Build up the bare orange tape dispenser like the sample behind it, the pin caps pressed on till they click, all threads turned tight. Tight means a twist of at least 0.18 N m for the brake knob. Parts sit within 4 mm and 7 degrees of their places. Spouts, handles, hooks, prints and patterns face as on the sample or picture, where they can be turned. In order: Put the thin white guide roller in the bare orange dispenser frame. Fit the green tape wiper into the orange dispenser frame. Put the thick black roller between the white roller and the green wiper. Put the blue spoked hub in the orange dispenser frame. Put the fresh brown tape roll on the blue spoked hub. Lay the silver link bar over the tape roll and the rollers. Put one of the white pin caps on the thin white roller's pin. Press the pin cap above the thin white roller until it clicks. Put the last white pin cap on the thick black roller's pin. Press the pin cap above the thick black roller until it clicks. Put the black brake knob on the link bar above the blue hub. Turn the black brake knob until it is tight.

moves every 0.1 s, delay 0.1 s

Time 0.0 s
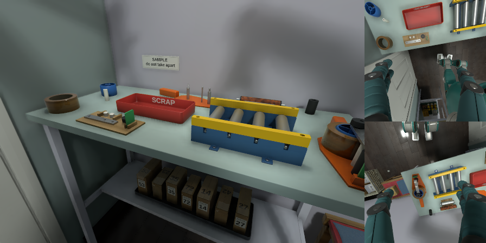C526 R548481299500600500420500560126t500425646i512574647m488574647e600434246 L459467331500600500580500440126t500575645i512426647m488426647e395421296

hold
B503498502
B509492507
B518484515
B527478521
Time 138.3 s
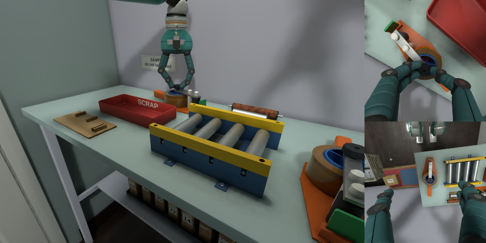C525 R554482285500600500420500560126t500425646i512574647m488574647e609436235 L497532383500600501406500534016t500517645i512485646m488484646e434471341

L501503501500559499500t500485494i500510496m500512496
L501503501500559499500t500483493i500511496m500513495
L501503500500559500500
L502503500500559500500
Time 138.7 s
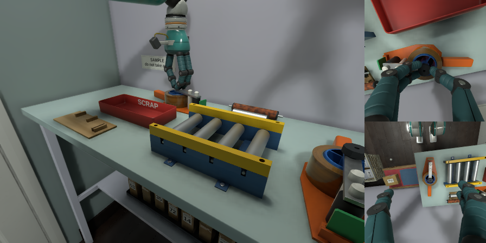C525 R554482285500600500420500560126t500425646i512574647m488574647e609436235 L497532383501600501457500590015t500516645i512485646m488484646e434471341

L502503499500559500500
L502503499500559500500
L502503499500559500500
L502503499500559500500
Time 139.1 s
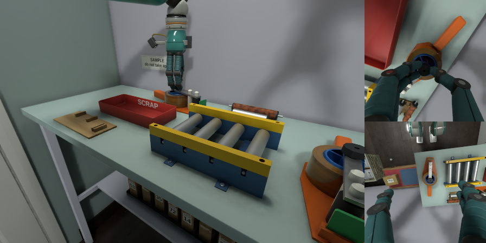C525 R554482285500600500420500560126t500425646i512574647m488574647e609436235 L497532383500600500543500590015t500516645i512485646m488484646e435471341

L501503498500560499500
L501503498500559499500e499497500
L501503498500559500500
L500503498500559500500
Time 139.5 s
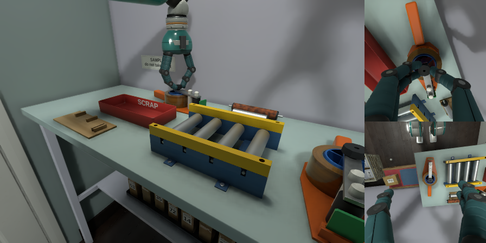C525 R554482285500600500420500560126t500425646i512574647m488574647e609436235 L498532383501600500599499512015t500516645i512485646m488484646e435470341

L500503498500559500500
L500503498500559500500
L499503498500559500500
L499503498500559500500
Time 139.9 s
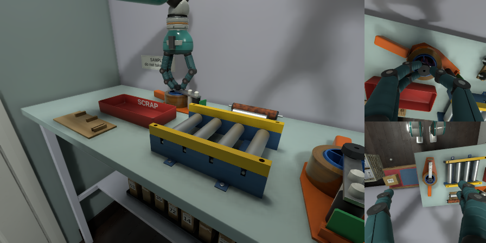C525 R554482285500600500420500560126t500425646i512574647m488574647e609436235 L498532382500600500571500430015t500516645i512485646m488484646e435471341

L499503499500559500500
L498503499500559500500
L498503499500559500500
L498503500500559501500
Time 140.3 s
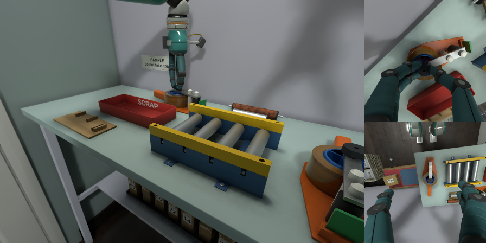C525 R554482285500600500420500560126t500425646i512574647m488574647e609436235 L498532382500600500501500400015t500516645i512485646m488484646e434471341

L498503500500559501500
L498503501500555500500
L499503501500534500500
hold
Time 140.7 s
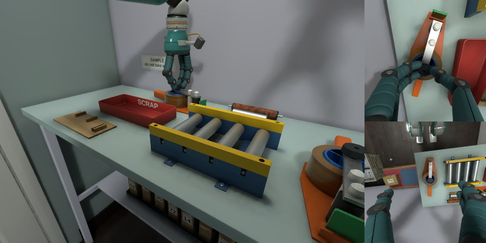C525 R554482285500600500420500560126t500425646i512574647m488574647e609436235 L497532382500600501428500431015t500516645i512485646m488484646e434470341

L499503500499502500500
hold
hold
L499500500t500487495i500508498m500510497e500497500
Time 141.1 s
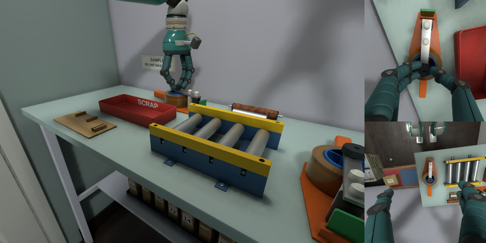C525 R554482285500600500420500560126t500425646i512574647m488574647e609436235 L497532382500600500425500434015t500516645i512485646m488484646e434471341

L499499500t500496498i500503499m500504499e501495501
L500499501t500501500i500499500m500499500
Lt500502500i500498500m500498500
Lt500503500i500497500m500497500
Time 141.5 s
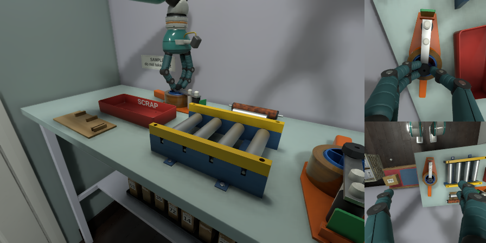C525 R554481285500600500420500560126t500425646i512574647m488574647e609435235 L497532382500600500425500434019t500519645i512483646m488482647e434469341

L500499500500496500500t500504500i500496500m500496500
L500499499500475501500t500506500i500493500m500493500
L500499499500453501500i500493500m500495500
L501499500500443500500i500496500
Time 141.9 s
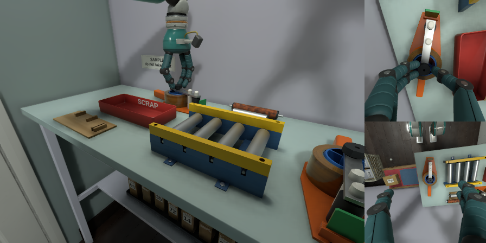C525 R554481285500600500420500560126t500425646i512574647m488574647e609435235 L497531382499600500444499417028t500523645i512479646m488477647e434469341

L501500500500441500500i500498500
L500500500500441500500t500501500
L500500500500441501500
L501500500500441501500
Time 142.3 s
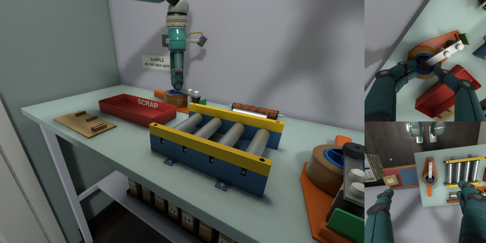C525 R554481285500600500420500560126t500425646i512574647m488574647e609435235 L497531382500600500529500404033t500525645i512476646m488475647e435470341

L502500500500441500500
L501500501500441500500
L500500501500442500500
L500500501500442500500
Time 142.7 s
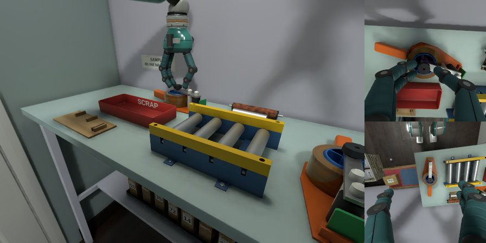C525 R554481285500600500420500560126t500425646i512574647m488574647e609435235 L498531382500600500593500463033t500526645i512476646m488475647e435470341

L500500501500441500500
L500500501500441500500
L500500501499441500500e500497500
L500500500499441501500
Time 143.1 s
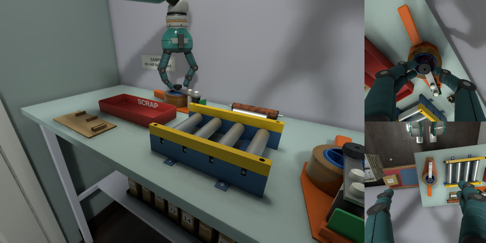C525 R554481285500600500420500560126t500425646i512574647m488574647e609435235 L498531383501600500581499558033t500526645i512476646m488475647e435470341

L499500500500441501500
L499501500500441501500
L499500501500441500500
L499500500500442500500
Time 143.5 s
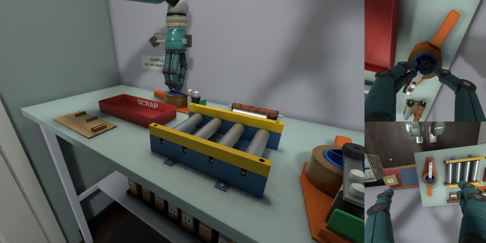C525 R554482285500600500420500560126t500425646i512574647m488574647e609436235 L497531383500600500505500600033t500526645i512476646m488475647e434470341

L499500500500442500500
L499500500500441500500
L499500499499441501500
L499500499499441501500
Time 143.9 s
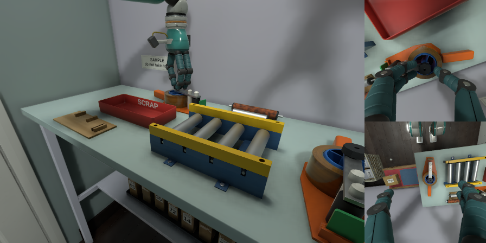C525 R554482285500600500420500560126t500425646i512574647m488574647e609436235 L497531383500600501434500575033t500526645i512476646m488475647e434471341

L500500499500441500500t500496500i500503500m500504500
L500500499500441500500t500493498i500505499m500505499
L500500499500445500500t500497500i500503500m500503500
L500500500500466500500t500495500i500509500m500509500
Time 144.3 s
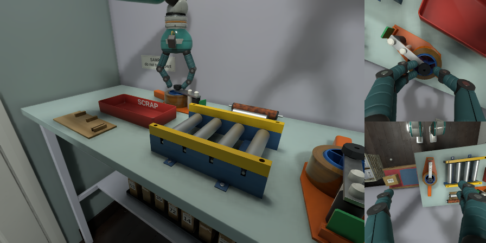C525 R554482285500600500420500560126t500425646i512574647m488574647e609436235 L497531382500600501400500496026t500521645i512478646m488479646e434471341

L500500500500488500500t500497501i500509501m500504501
Lt500496500i500504500m500505500
Lt500498499m500502499
Lt500486494i500510495m500511495
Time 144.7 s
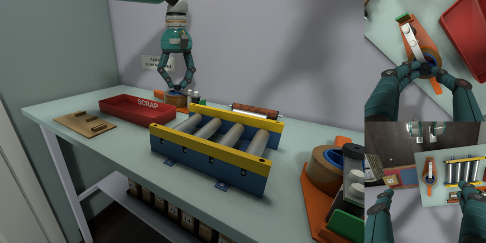C525 R554482285500600500420500560126t500425646i512574647m488574647e609436235 L497531382500600501403500476016t500517644i512484646m488484646e434471341

Lt500475487i500520491m500520491
Lt500469483i500525488m500526488
L500500500500504500500
L500502501500523500500t500472485e500497500
L499506501500544500500t500478488i500519491m500521490
L500508501500553500500i500520491
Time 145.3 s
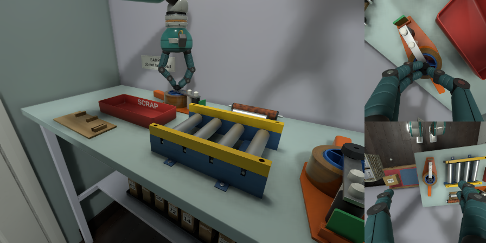C525 R554482285500600500420500560126t500425646i512574647m488574647e609436235 L497531382500600501400500510007t500512642i512488645m488487645e434470341

L500510502500555500500t500477487m500522490
L500511502500556500500
L501511502500556500500t500476487i500521490
L501511502500556500500
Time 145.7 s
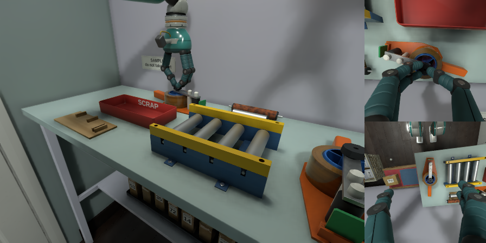C525 R554482285500600500420500560126t500425646i512574647m488574647e609436235 L497531383500600501440499580007t500512642i512488645m488487645e434471341

L502511501499556500500
L502511501499555500500
L502511500500555500500
L502511500500556499500
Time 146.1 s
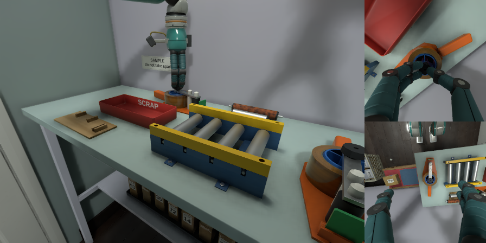C525 R554482285500600500420500560126t500425646i512574647m488574647e609436235 L497531383500600501518499598007t500512642i512488645m488487645e434471341

L503511500499556500500
L503511499499556500500
L503511498499556500500e501500500
L502511498500556500500
